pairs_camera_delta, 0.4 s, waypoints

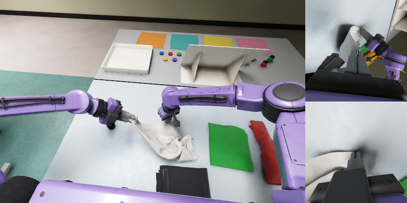R 78 102 724, 0 58 81, 89 -36 26, 3. L -90 73 576, 75 33 57, 54 -81 -23, 6. Base. Head 6 54. Camera 684, 0 -58 -81

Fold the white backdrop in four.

R: position x=+7 y=-40 z=-56 rotation rx=+0.3 ry=+2.1 rz=+2.9 grip=+1 | L: position x=-2 y=-28 z=-16 rotation rx=+3.0 ry=+1.3 rz=-0.4 grip=-6 | base forward=+0 left=+0 turn_left=+0.0 | head pan=+0.0 tilt=+0.1
